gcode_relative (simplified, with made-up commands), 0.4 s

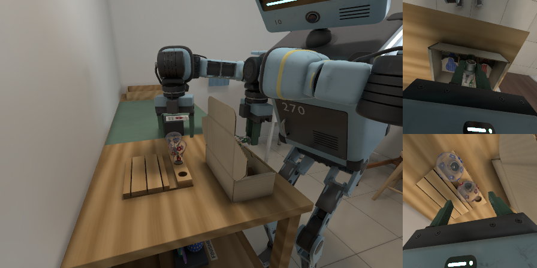R 556 -162 140, -2 2 -100, -80 60 3, 82. L 368 -19 126, 1 0 -100, 32 95 0, 25. Base. Camera 809 366 375, -51 -77 -38, -84 55 0

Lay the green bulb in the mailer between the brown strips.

T1 G91 G1 X-2.0 Y-4.3 Z-2.6 A-0.6 B-0.7 C0.5 S82.0
T2 G91 G1 X3.6 Y-1.2 Z-4.7 A0.2 B0.2 C0.8 S22.2
